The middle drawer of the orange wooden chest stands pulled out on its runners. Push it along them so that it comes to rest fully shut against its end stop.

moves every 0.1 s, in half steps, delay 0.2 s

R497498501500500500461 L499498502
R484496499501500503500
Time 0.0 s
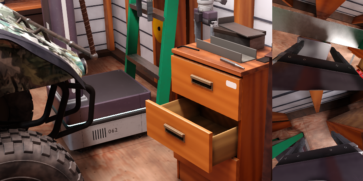C521 R567633712500600500540500408110e540507718 L504620796500600500541500409110e495488799

R462494496500500507460
R438494492501500510462
R415494487501502513460
R403492479500504514467 L498500499
R396494472502506516500
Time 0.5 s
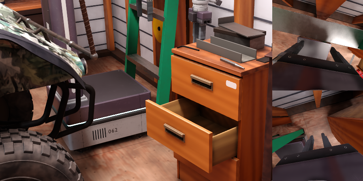C521 R557632711495600500540503408020e539505717 L504619796500600500541500409110e495488799

R395496466503512514500
R397496460503516514500
R402498452502522511500
R408502443503526507500
R412504437503530502500
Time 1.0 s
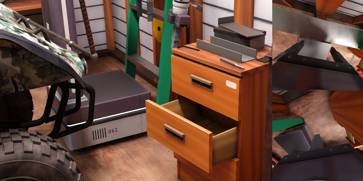C521 R530631702483598504530509405000e534501705 L504620796500600500541500409110e495488799

R421506431501534498500
R428508423496534495500
R438512416494534491500
R447514410489532488500
R453516401486528488500
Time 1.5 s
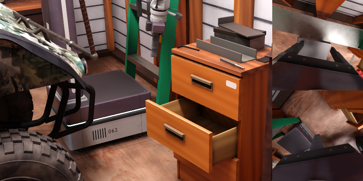C521 R508634684487599511501511401000e517502681 L504620796500600500541500409110e495488799

R462518395483522489500
R468520390480518487500
R475524387478514486500
R478528385476508486500
R482530382474504485500
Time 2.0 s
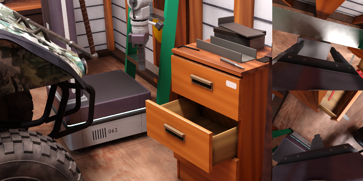C521 R497639658501600500479500402000e495507667 L504620796500600500541500409110e495488799

R488534381473500487500
R494540386473496487500
R499546389471492486500
R503552401471488486500
R507554421473486487500
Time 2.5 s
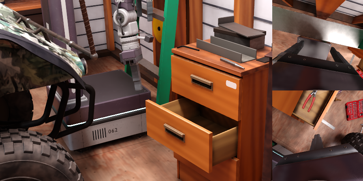C521 R494649630515596478478481404000e482520663 L504619796500600500541500409110e495488799

R508552448477486487500
R509550472482486491500
R507542490487488494500
R504530501492490494500
R502518504
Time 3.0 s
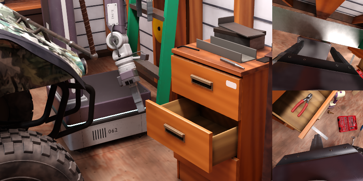C521 R495664616529589464487466407000e475543666 L504619796500600500541500409110e495488799

R501506503497498498500
R502500501
hold
hold
hold
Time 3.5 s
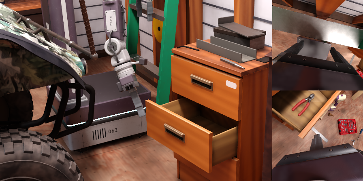C521 R496667616532587462489464408000e473550669 L504619796500600500541500409110e495488799

hold
R501494503
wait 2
R503498502
R513500506501498496500
R524502514501494491500
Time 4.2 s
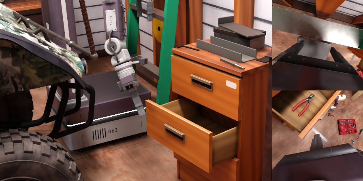C521 R496667616532587462489463408000e473550669 L504619796500600500541500409110e495488799

R534502518502492489500
R539500521502492487500
R541498525503492485500
R547498531502490482500
R557498538502488482500
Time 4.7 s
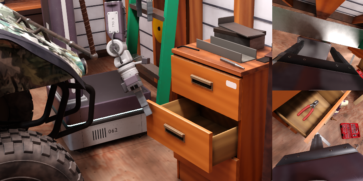C521 R502668619540585465491465407000e474552670 L504619796500600500541500409110e495488799

R562496544502486479500
R565496546503484478500
R565496546503484478500
R558496543503488481500
R549494538502490482500
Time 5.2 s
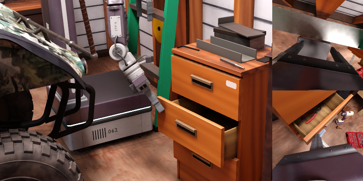C521 R515668627556578471495468405000e475556673 L504619796500600500541500409110e495488799

R541494532503490485500
R534494528502490487500
R527494525502492489500
R522494522
R518494519
